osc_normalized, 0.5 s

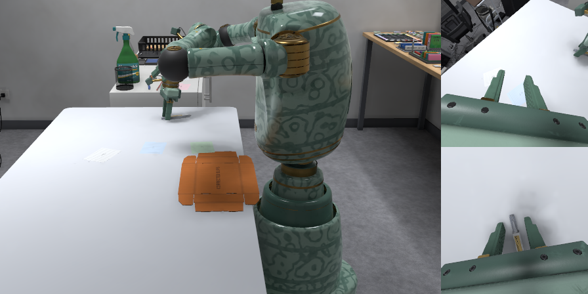R 489 -336 777, 15 6 -99, 33 -94 -1, 36. L 478 -58 1009, 69 -28 -66, -66 -62 -43, 36. Base. Camera 307 1592 1405, -2 -93 -37, -100 2 0

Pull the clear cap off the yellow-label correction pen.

[0.012, -0.002, -0.013, 0.000, 0.000, 0.000, 0.34, 0.000, 0.000, 0.000, 0.000, 0.000, 0.000, 0.34, 0.000, 0.000, 0.000]
